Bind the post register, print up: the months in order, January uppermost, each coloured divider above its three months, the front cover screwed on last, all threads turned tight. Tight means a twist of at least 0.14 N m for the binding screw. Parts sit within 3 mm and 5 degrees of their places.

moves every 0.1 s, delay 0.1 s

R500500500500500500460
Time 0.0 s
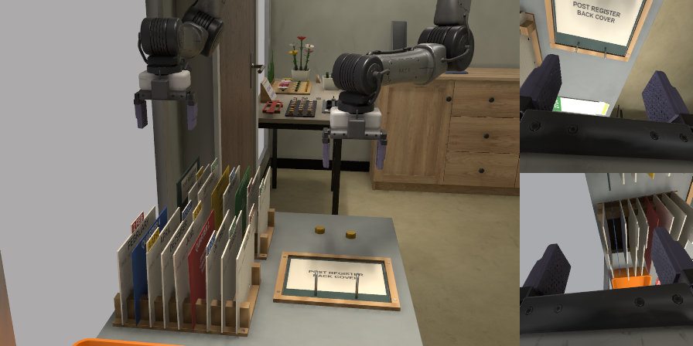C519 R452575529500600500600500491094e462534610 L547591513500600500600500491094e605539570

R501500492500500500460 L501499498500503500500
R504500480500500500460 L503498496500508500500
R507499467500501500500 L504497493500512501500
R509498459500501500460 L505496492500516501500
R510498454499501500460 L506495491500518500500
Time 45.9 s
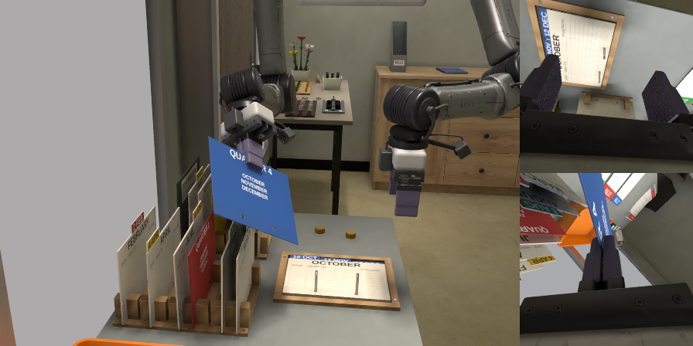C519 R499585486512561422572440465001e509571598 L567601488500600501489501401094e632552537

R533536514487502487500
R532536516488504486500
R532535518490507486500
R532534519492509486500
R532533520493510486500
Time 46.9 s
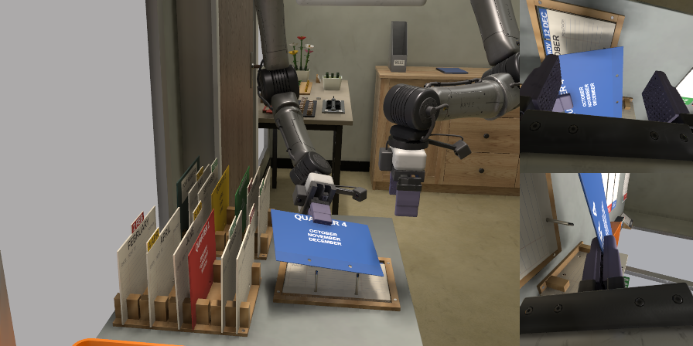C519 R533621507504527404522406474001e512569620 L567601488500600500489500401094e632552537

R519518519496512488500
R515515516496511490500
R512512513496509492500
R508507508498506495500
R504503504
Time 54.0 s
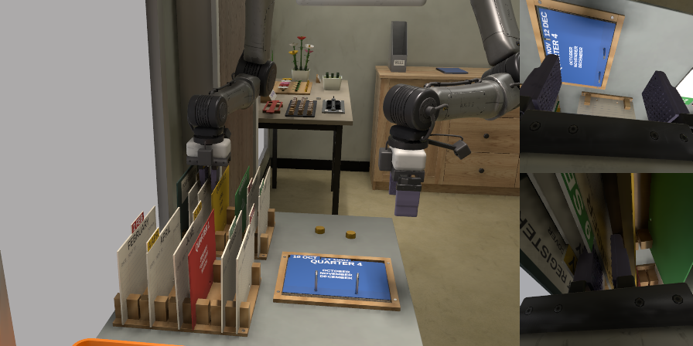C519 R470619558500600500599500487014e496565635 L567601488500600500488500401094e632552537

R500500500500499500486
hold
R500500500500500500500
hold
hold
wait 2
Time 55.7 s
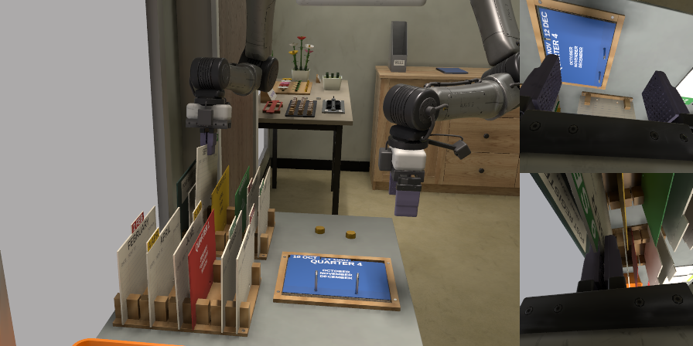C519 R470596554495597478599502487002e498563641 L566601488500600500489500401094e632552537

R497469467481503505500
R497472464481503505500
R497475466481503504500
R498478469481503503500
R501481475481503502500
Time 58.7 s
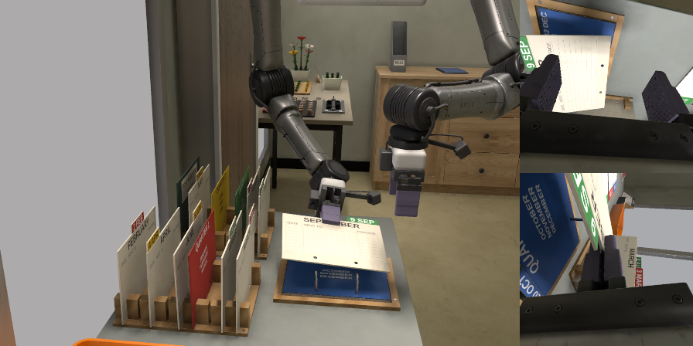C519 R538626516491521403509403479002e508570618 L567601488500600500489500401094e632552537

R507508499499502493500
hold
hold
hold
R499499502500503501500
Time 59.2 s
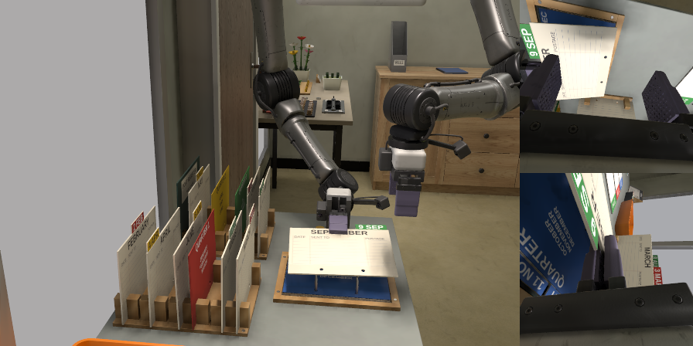C519 R542630516489520403498402480002e510570613 L566601488500600500488500401094e632552537

R497499503501506501500
R498499503
hold
hold
hold
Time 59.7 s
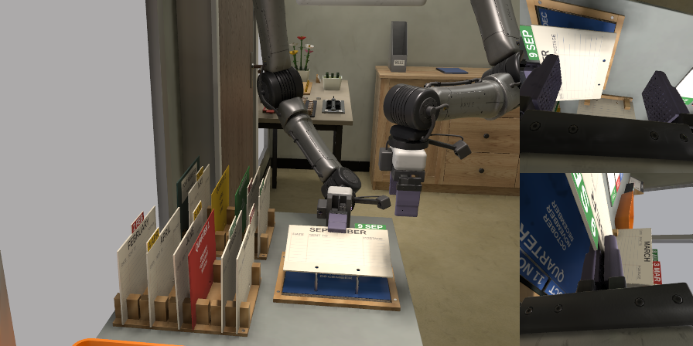C519 R541630517483521404497402479002e513570615 L567601488500600500489500401094e632552537

R501503500
R500507500499500500500
R500510499
R500513499
R500516500
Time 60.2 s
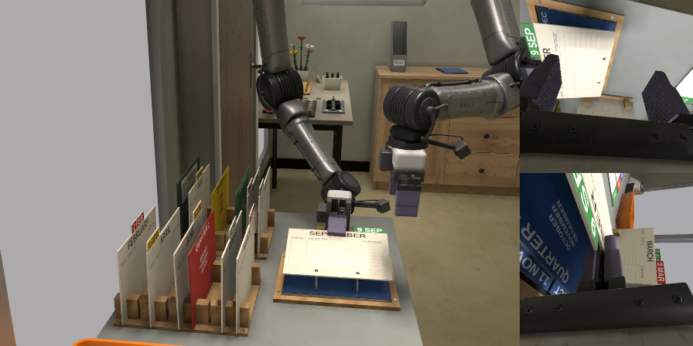C519 R541632517483520404497402480002e512570612 L567601488500600500489500401094e632552537

R500517500
R500515499501500500500
R500512500
hold
R500502500
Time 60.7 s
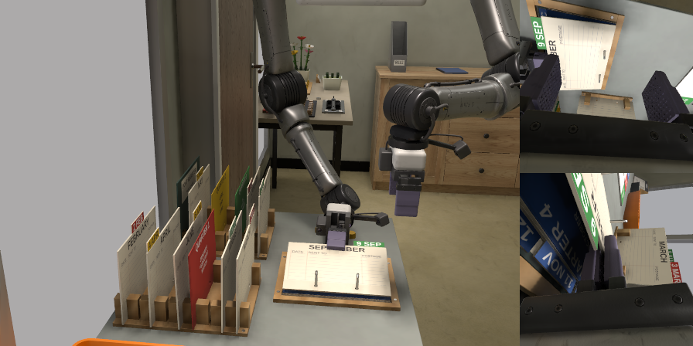C519 R541641517483521404497402479002e514570604 L567601488500600500489500401094e632552537

hold
hold
R500499500500500500520
hold
R500500500
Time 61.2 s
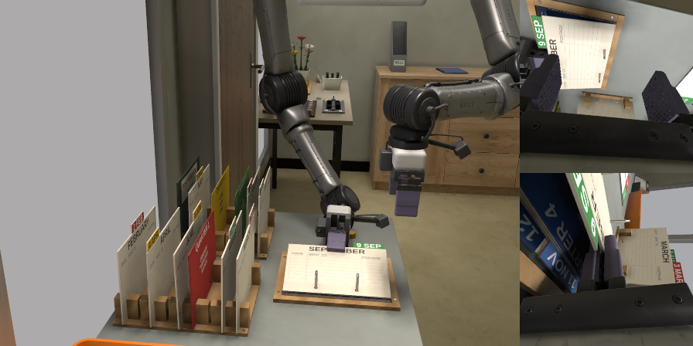C519 R541641517483521404497402479002e514570604 L567601488500600500489500401094e632552537

hold
hold
hold
R500500501500500500514
R501500507
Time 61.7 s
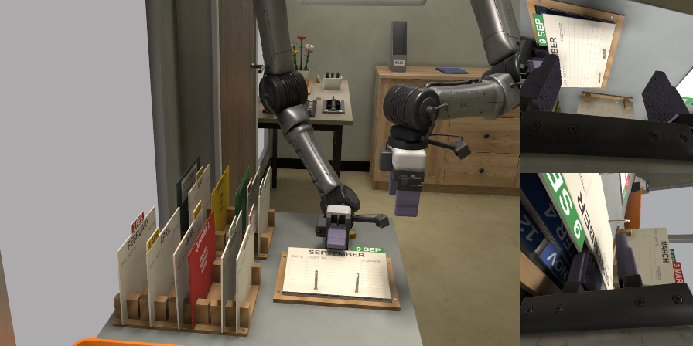C519 R541641517483521404497402479022e514570604 L567601488500600500489500401094e632552537

R502500515
R503499524
R503499528500499501500
R504500521502493503500
R504501509505486505477
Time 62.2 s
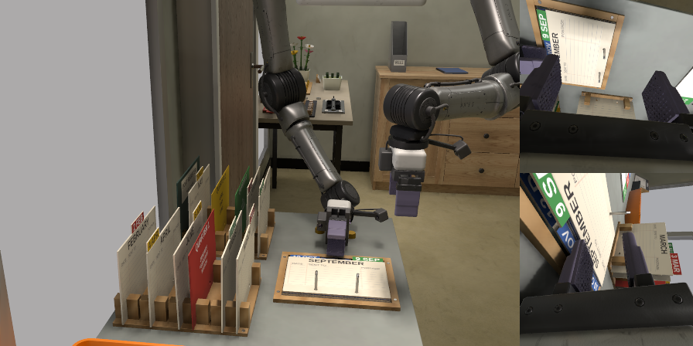C519 R542641526484522404498402479036e514570611 L567601488500600500488500401094e632552537

R502500497507484507500
R500499489508484507500
R500498481508483507500
R498497475508483507500
R496497470508484507500
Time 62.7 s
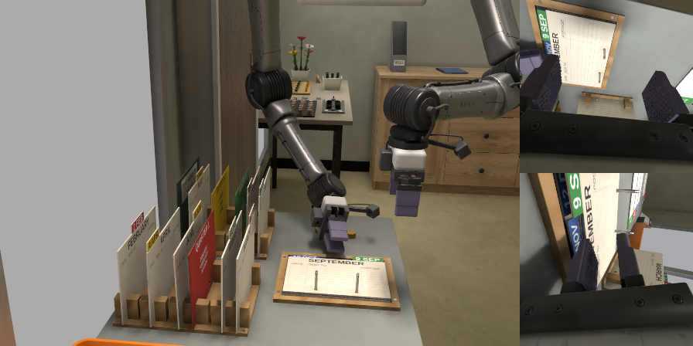C519 R543641524508533406517407468020e504570616 L567601488500600500489500401094e632552537

R496497469508484507500
R496496467507484507500
R495494465506484508500
R495492466507484509500
R494491468508485509500
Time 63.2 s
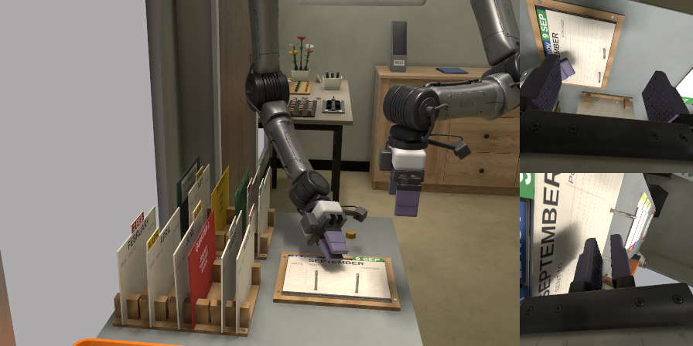C519 R541638506529548417540415465013e505571609 L566601488500600500489500401094e632552537

R492489470509486509500
R487485471510487511500
R483481474511488512500
R480480478511490512500
R476478481512491512500
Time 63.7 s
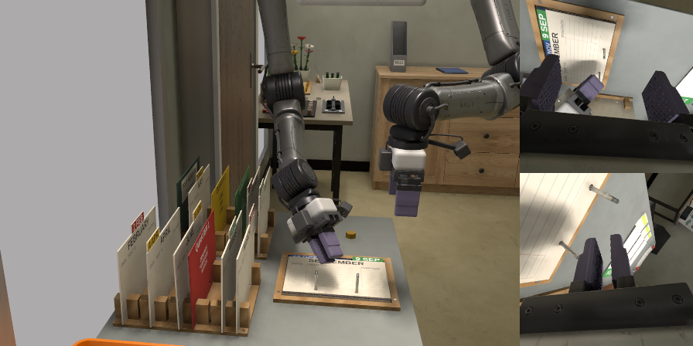C519 R535631490537567436564432466013e515570596 L567601488500600500488500401094e632552537

R472476484512491512500
R469474487512491512500
R467474490512490512500
R465474493512490512500
R463475496512490512500
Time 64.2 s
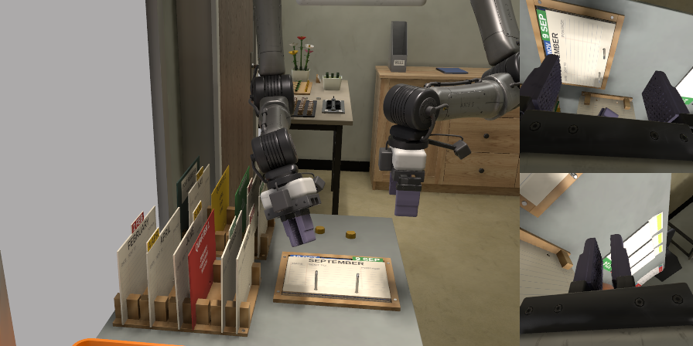C519 R519617482529586459583456466013e507569582 L567601488500600500489500401094e632552537

R463477499512490511500
R462479501512490511500
R462483502512490512500
R464486504512490512500
R468490505513490511500
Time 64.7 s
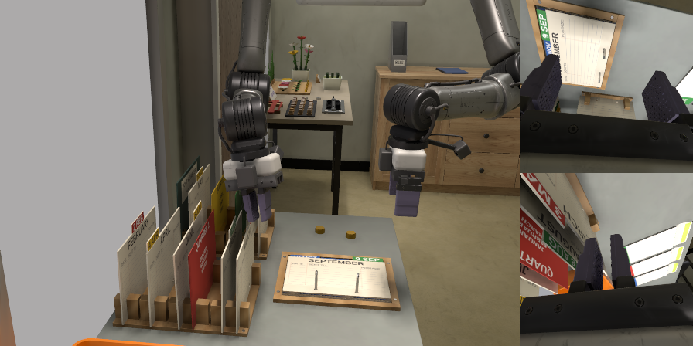C519 R499605481513598484596483477013e492565570 L566601488500600500489500401094e632552537

R474496506512491510500
R485513503507494507500
R496530501
R501535501
R501530501
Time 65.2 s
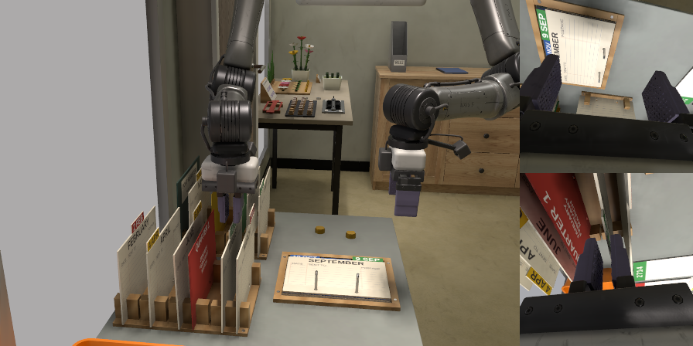C519 R487609483500600500599500488013e484562564 L566601488500600500488500401094e632552537

R500520500
R500512500
R500506500
hold
hold
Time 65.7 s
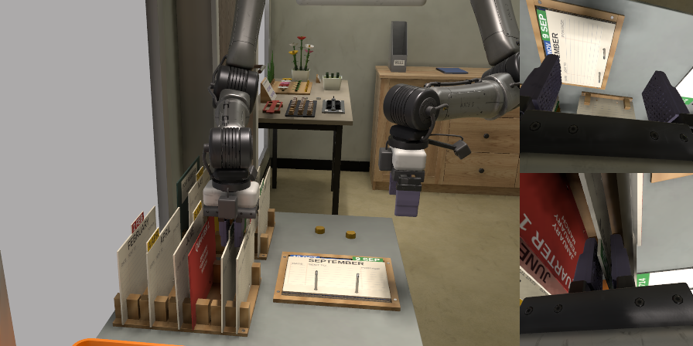C519 R488619483500600500599500488013e486562564 L567601488500600500489500401094e632552537

hold
R500500500500500500487
hold
hold
hold
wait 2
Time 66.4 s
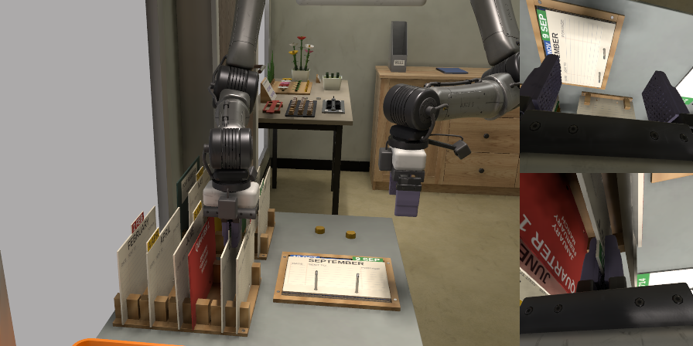C519 R488619483500600500599500488003e486562564 L566601488500600500489500401094e632552537

R500499500
R500498500
R500492499498500500500
R500484499497500500500
R500474499494500500500
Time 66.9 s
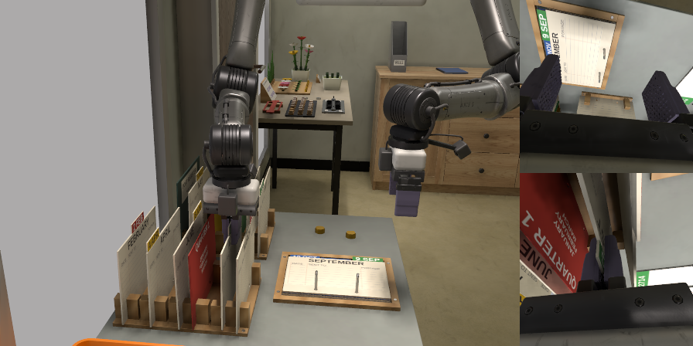C519 R487617483499600498599500488002e485562565 L567601488500600500488500401094e632552537

R500462498491500501500
R499453497488500501500
R497449496486501501500
R495448496485501501500
R495449496484502501500e497503509
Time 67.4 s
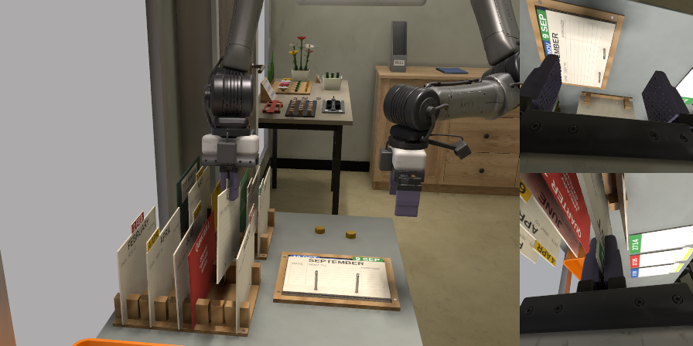C519 R487594482498597478599499487002e482564571 L567601488500600500489500401094e632552537

R496452495483502500500e500503508
R497456495483502499500
R499462495483503498500
R502469496483504496500
R507478497483504493500
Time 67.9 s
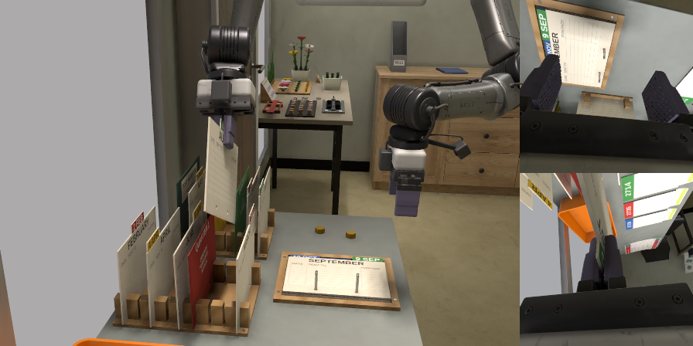C519 R485570479498586448598493484002e482566576 L566601488500600500489500401094e632552537

R512489497484503491500
R517500498486503489500
R521508500487504487500
R524515502487504485500
R526521504488503485500
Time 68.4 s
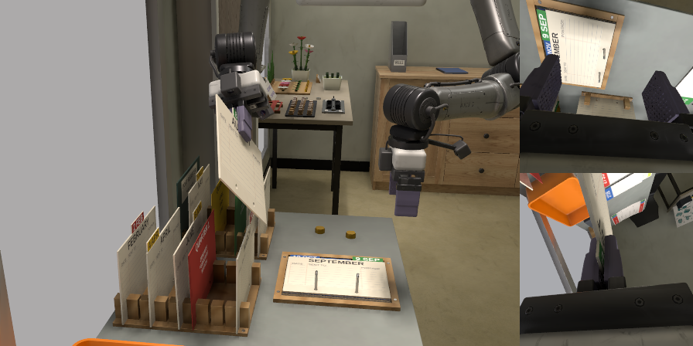C519 R494568478509568427593468482002e490569585 L567601488500600500489500401094e632552537

R527527506489503485500
R528530508490503484500
R529533511491504483500
R529535513491504483500
R529536515492505483500
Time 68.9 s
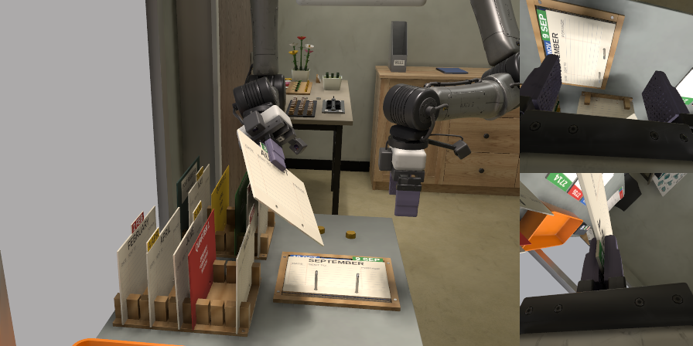C519 R509584483521548415578439485002e504571602 L567601488500600500488500401094e632552537

R528537517493506484500
R528536519494508484500
R527536521495509484500
R526535522496510484500
R523534523497511484500
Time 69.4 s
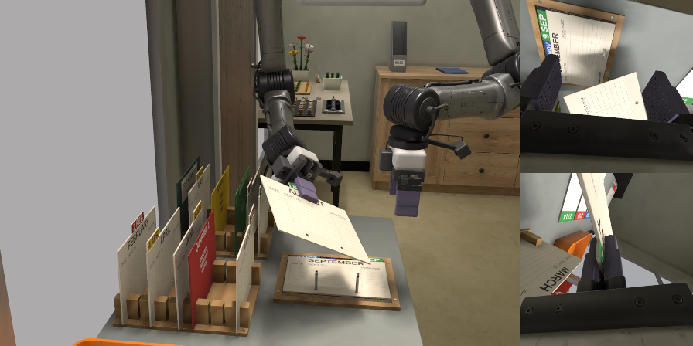C519 R524604493520530407553416484002e510570614 L567601488500600500489500401094e632552537

R522532524497511485500
R521530524498512486500
R519528524498512486500
R518525523498513486500
R514522521498513487500
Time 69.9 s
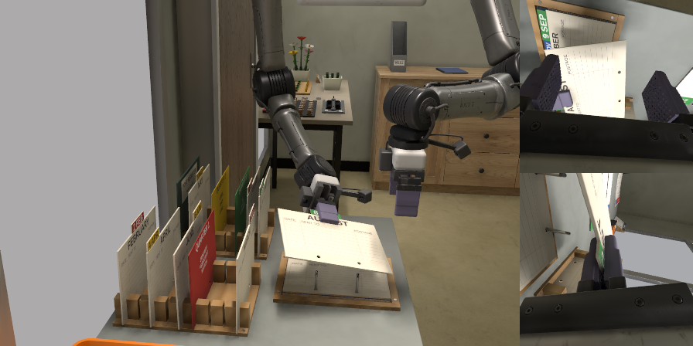C519 R536621506506522403523405480002e509570618 L567601488500600500489500401094e632552537

R513519519498513488500
R510516516499511489500
R508512513499509491500
R505508509499507494500
hold
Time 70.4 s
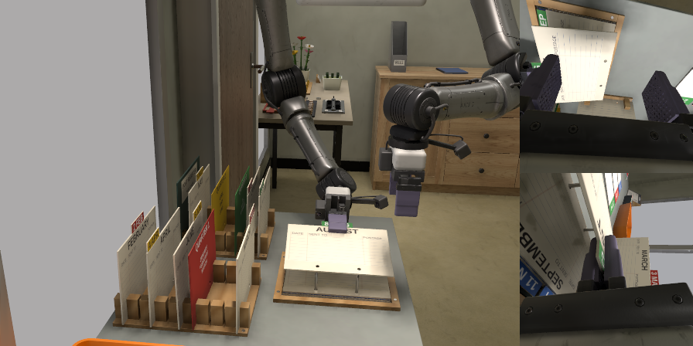C519 R541630515490520403499402480002e515569617 L566601488500600500489500401094e632552537

hold
hold
hold
R500503500
R499507500
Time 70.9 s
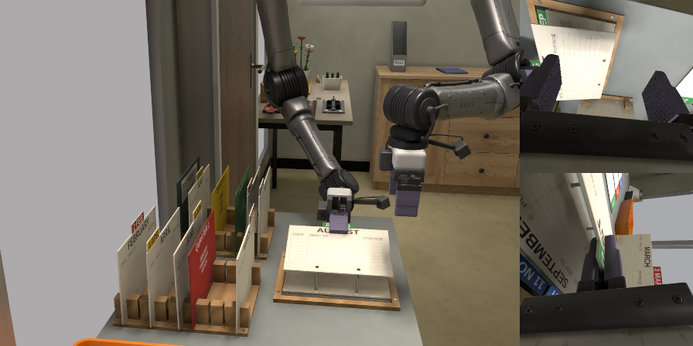C519 R542630516488520403497402480002e516569616 L567601488500600500488500401094e632552537

R499510500
R500512499
R500515499
R500516500
R500514500
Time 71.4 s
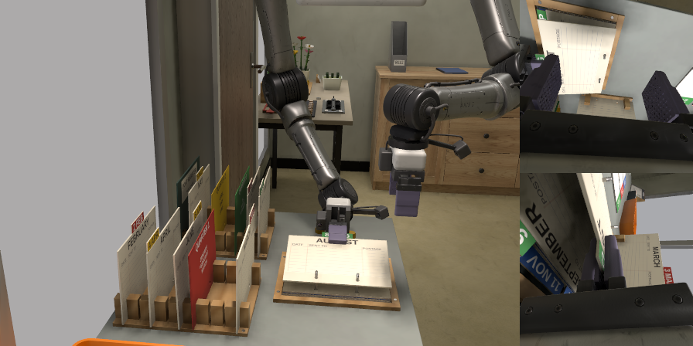C519 R542637516488520403498402480002e516570610 L567601488500600500489500401094e632552537

R500511500
hold
hold
hold
R500500500500500500518
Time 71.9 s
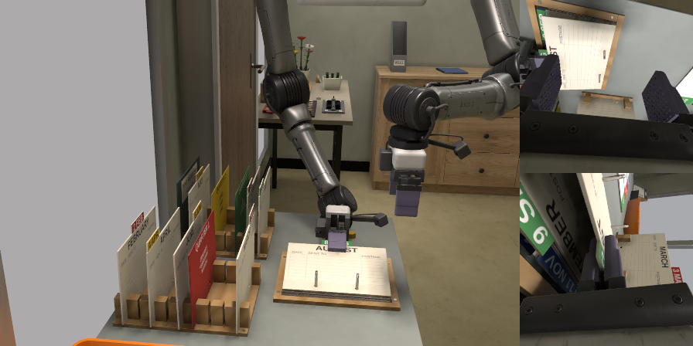C519 R541641516488520403498402480002e516570605 L567601488500600500488500401094e632552537

hold
hold
hold
hold
hold
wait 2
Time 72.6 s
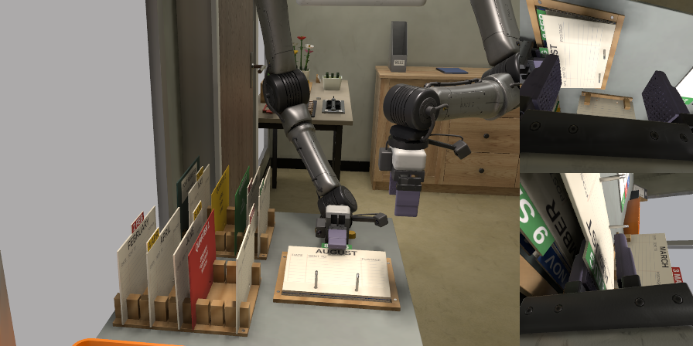C519 R541641516488520403498402480020e516570605 L567601488500600500489500401094e632552537

R501500505500500500514
R502500515
R504500528
R505499539
R505498541502497503500
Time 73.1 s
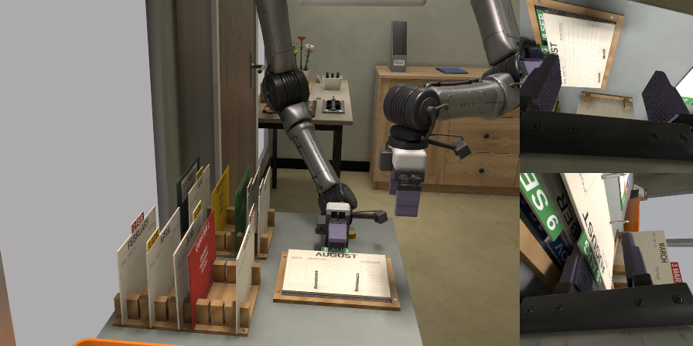C519 R542640522488520403498402480034e516570611 L566601488500600500488500401094e632552537

R505498536505492507500
R504498527507488510479
R503496520508486511500
R501494516509486510500
R500493512509487510500
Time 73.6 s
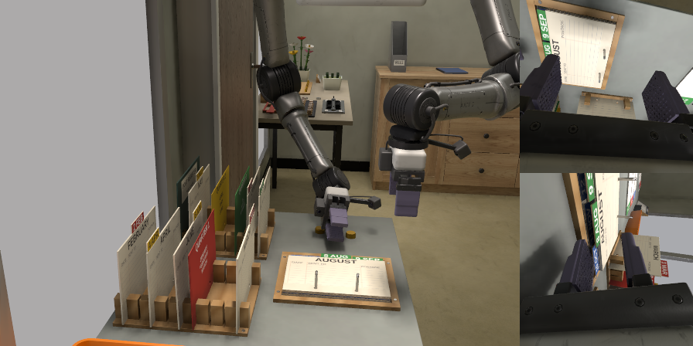C519 R545639539500529404514405471034e511567629 L567601488500600500489500401094e632552537

R499492508509487510500
R497490504508486510500
R495489503508486510500
R493489502508486510500
R493489501507486510500
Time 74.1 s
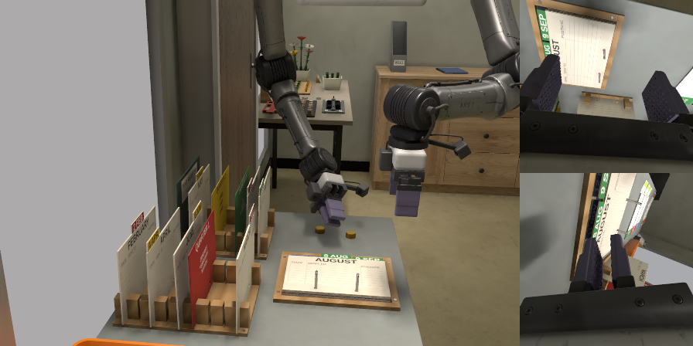C519 R543634544517546413541416463013e511562643 L566601488500600500489500401094e632552537

R491489500507485510500
R489488500507485510500
R487487500508486510500
R485486500509486511500
R483486501509487511500
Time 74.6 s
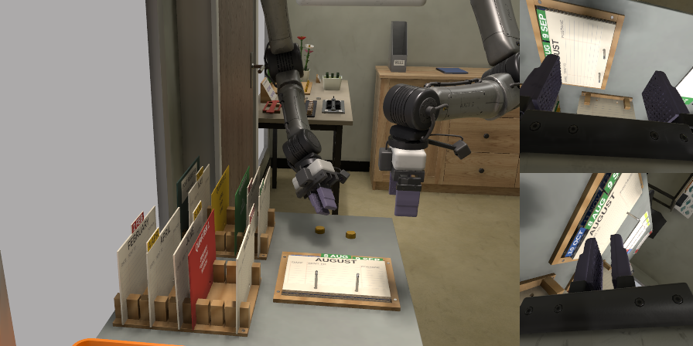C519 R538628544529562427565431468013e518558648 L566601488500600500489500401094e632552537

R481485502510488511500
R480484504511490511500e504500498
R479482504512491511500e504500497
R478481506513492512500
R476480506514493512500
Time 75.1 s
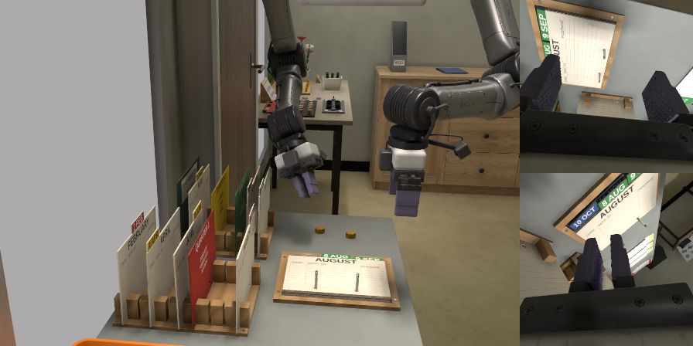C519 R528619546528581447584453472013e519557648 L567601488500600500489500401094e632552537

R476480507514494512500
R475481507514494511500
R474482508515493511500
R475484508515492510500
R476486508515491509500
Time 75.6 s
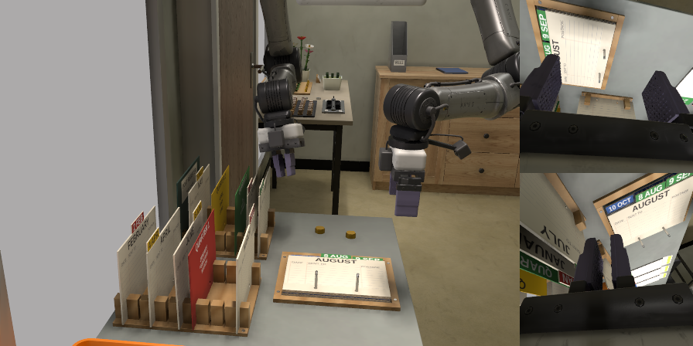C519 R514608550513596474595480475013e515560643 L567601488500600500489500401094e632552537

R479489508514491508500
R482491508514492507500
R488504506511494505500
R495523502505496503500
R499533501
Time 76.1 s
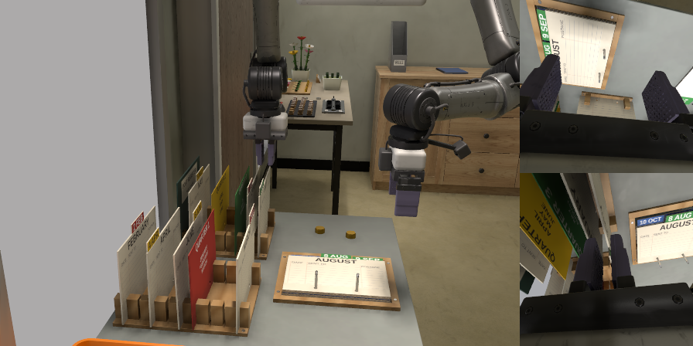C519 R503604554501600499599499487013e506565636 L566601488500600500488500401094e632552537

R501532500
R500525500
R500517500
R500509500
hold
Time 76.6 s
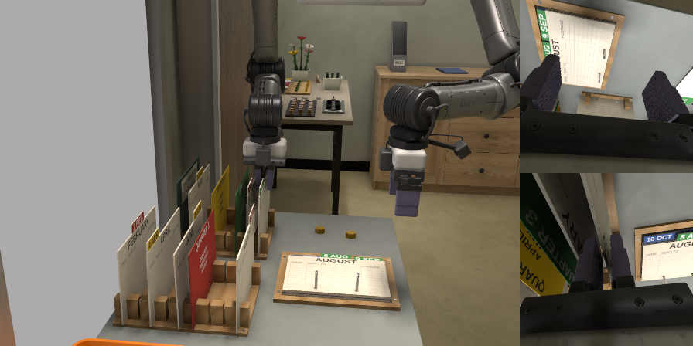C519 R503618554500600500599500488013e505565635 L567601488500600500489500401094e632552537

hold
R500500500
hold
R500500500500500500487
hold
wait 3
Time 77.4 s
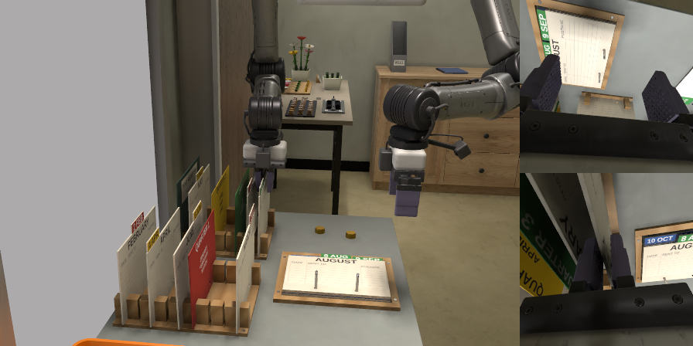C519 R503619554500600500599500488011e505565635 L567601488500600500488500401094e632552537

hold
hold
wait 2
R501498500
R501492499498500499500
R501484499497500499500
